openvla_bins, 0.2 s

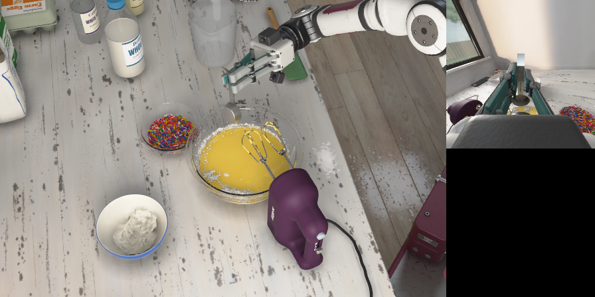R 20 -143 1369, -69 54 -48, -70 -36 61, 12. Camera 1293, -3 -58 -81

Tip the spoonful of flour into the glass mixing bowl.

131 120 137 142 150 118 0
